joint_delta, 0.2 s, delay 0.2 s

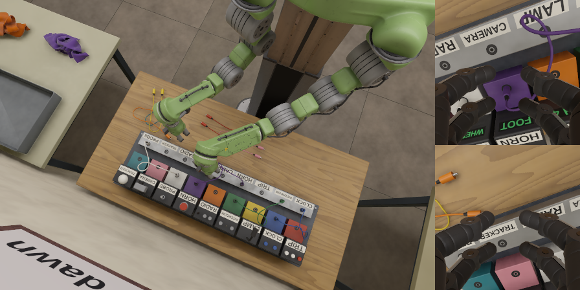R joints 25 -24 70 67 60 -148 -35, 419 -355 165, 0 0 -100, 34 94 0, 23, tips 18 -20 147, 18 20 147, -18 20 146, -18 -20 147. L joints -41 32 25 47 42 -125 -26, 518 -174 164, 7 -2 -100, 35 94 0, 24, tips 18 20 146, 18 -20 146, -18 -20 147, -18 20 146. Torso joints 792. Base. Camera 654 -60 1237, -23 -10 -97, -40 92 0

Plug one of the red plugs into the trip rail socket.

R507497500504503500494500t500500500i500500500m500500500r500500500 L495500501500499498505499t500500500i500500500m500500500r500500500 B492489500
